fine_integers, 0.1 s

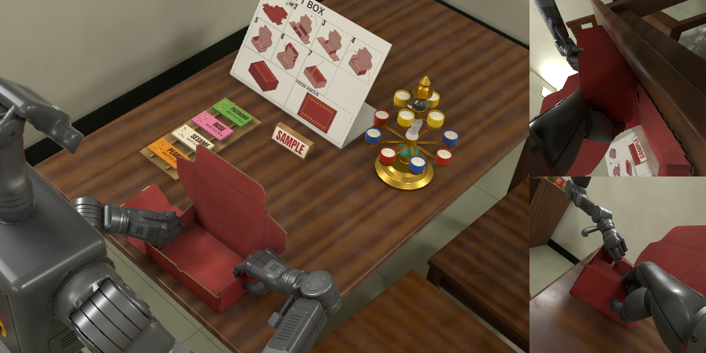R 410 -112 47, -3 49 -87, -9 86 49, 2, tips 17 38 122, 16 65 126, 6 46 63, -10 43 56, -22 42 51. L 411 114 45, 91 11 -39, -12 99 0, 0, tips 15 -41 124, 16 -54 125, 6 -45 63, -10 -43 56, -22 -42 51. Base. Camera -334 -858 1468, 50 48 -72, 72 -69 5
41046,-11243,4743,1553,-30237,-8008,250,1743,3808,12180,1619,6494,12564,649,4623,6270,-972,4332,5614,-2178,4175,5070,41070,11380,4463,-1186,19726,754,0,1476,-4063,12362,1635,-5357,12523,637,-4461,6308,-1019,-4269,5570,-2178,-4158,5105,0,0,0

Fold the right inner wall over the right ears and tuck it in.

40986,-11039,3170,1373,-30443,-6757,0,1623,4316,12086,1762,5134,12162,666,4468,6254,-981,4349,5598,-2150,4175,5062,41008,11477,3898,-1101,19495,762,14,1640,-5263,11963,1869,-4150,12016,634,-4464,6301,-1054,-4221,5597,-2138,-4155,5114,8,2,5
